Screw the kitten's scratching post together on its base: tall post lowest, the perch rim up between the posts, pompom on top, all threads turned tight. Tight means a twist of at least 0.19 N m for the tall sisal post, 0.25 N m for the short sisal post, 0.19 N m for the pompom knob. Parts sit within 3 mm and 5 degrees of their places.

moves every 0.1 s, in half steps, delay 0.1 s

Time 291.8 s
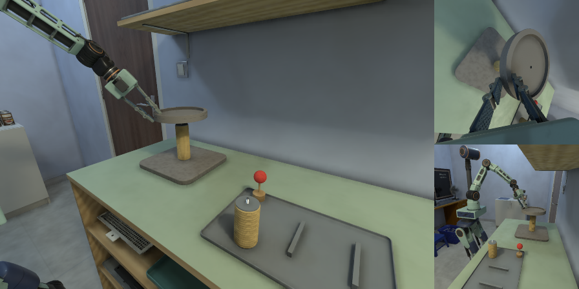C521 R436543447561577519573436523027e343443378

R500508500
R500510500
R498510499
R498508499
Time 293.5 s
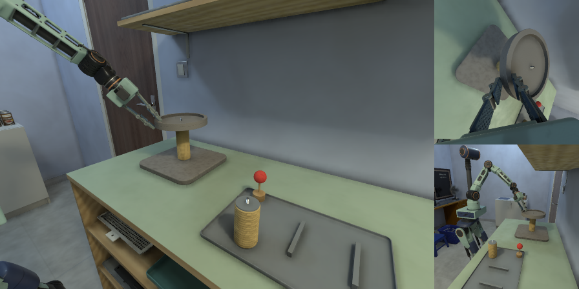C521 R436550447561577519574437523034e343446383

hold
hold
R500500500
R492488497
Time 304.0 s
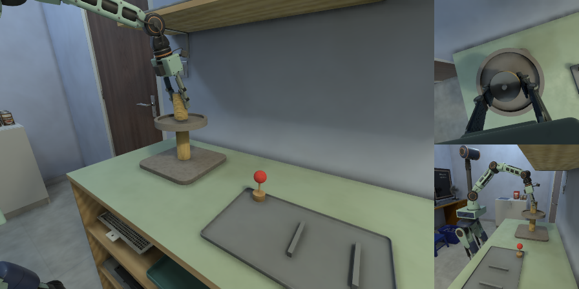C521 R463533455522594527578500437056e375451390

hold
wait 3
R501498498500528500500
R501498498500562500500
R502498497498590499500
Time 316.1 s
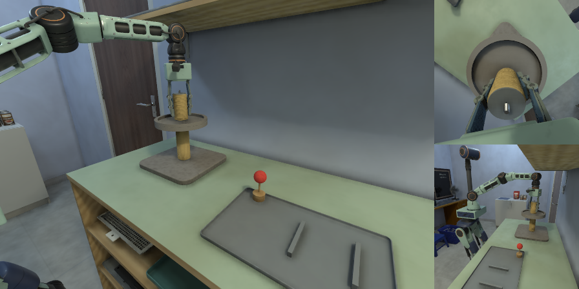C521 R463541454501600501401501484055e388477408

R500500500499528502513e504512505
R500500500499512502500
R500500500499498502500
R501500498500456500500
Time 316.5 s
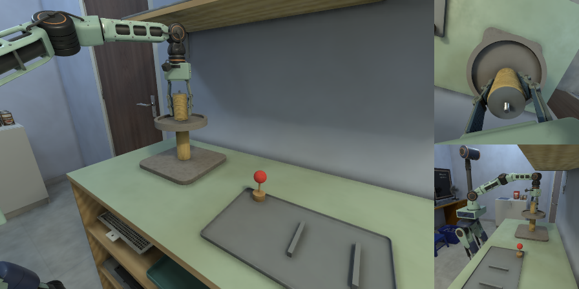C521 R463541455500600500400500507069e388479408

R500500500502410501500
R499500502502388501500
R500498500502384501500e503490492
R498500499500384500500
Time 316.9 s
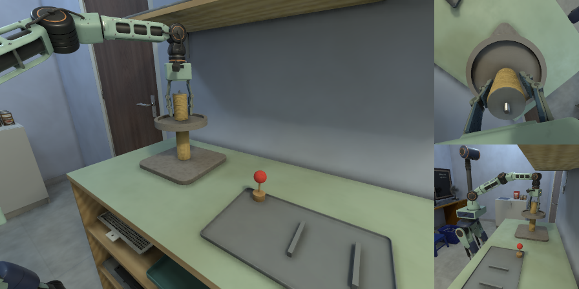C521 R463541454500600500416500445068e389476407

R500500500500384500500
R500500500500384500500
R500500500499384502500
R499500502500386503500e507494491
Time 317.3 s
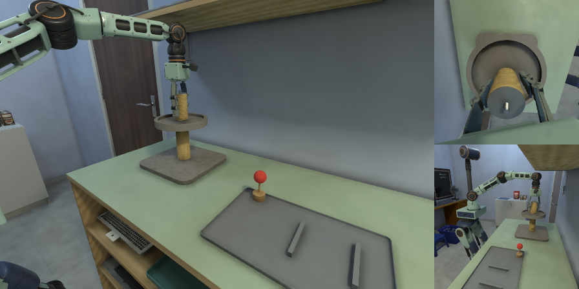C521 R463541454501600500488500401068e391473404

R502500501502386501500
R501500498502384501500
R498500499500384500500
R499500502500384500500
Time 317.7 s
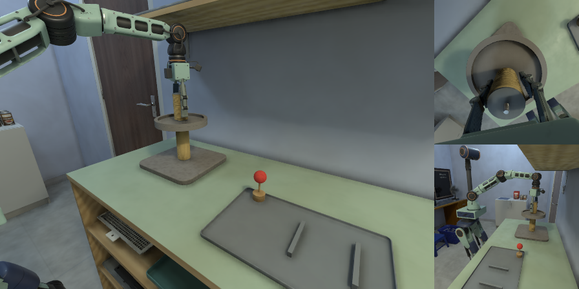C521 R463541454500600500567500426068e392471402

R500500500500384500500e512492491
R500498500502386501500
R500498500502384501500
R500500500500386500500
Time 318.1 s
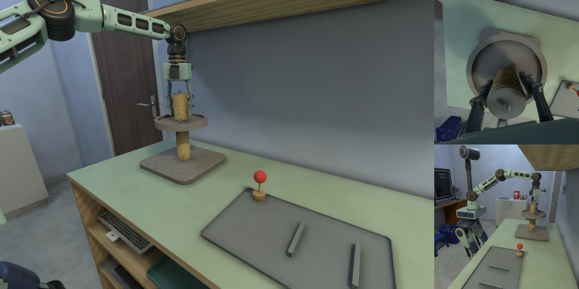C521 R463541454500600501600500503068e395468399

R500502500500386500500e509496492
R500500500500386500500
R500500500500386500500
R500500500502384501500
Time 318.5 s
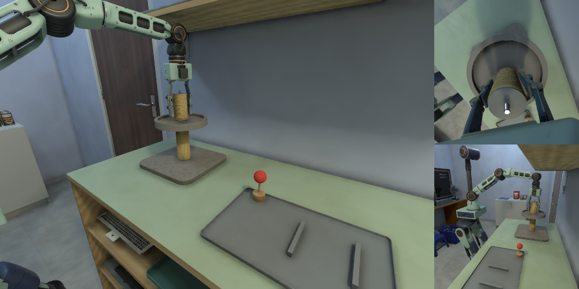C521 R463541454501600500563500578068e397467396

R500500500500392503500
R500498500500416500500e506496495
R500500500500446500479
R499500502500468500500
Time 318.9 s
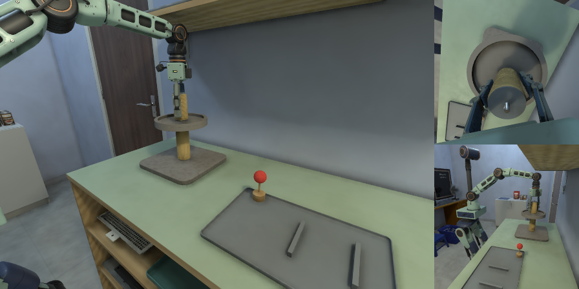C521 R463541454500600500498500600068e399466394

R500500500500484500500
R500500500
R500500497500498500500
hold
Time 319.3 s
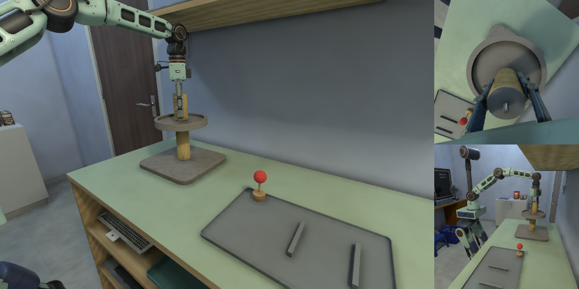C521 R463541455500600500486500599056e399466394

hold
hold
hold
R500500497500548500500
R500500497500594500500
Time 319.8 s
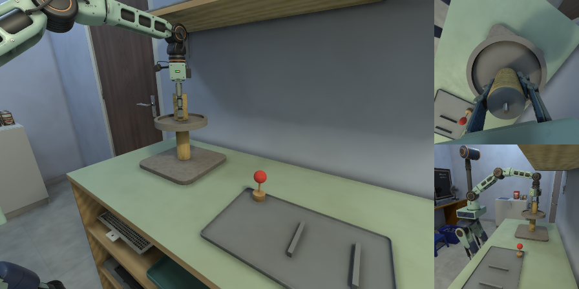C521 R463541455500600500499500600056e399466394

R500500497500614500500
R500500497498614499500e485508516
R500500497498614499500
R500500497498614499500
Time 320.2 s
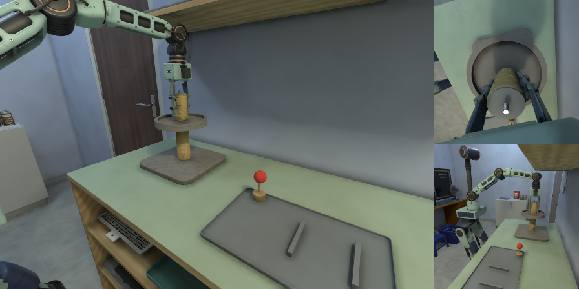C521 R463541455500600500573500569056e397467397

R500500497498616499500
R500500497498614499500e485510516
R500500497498614499500
R500500497498614499500
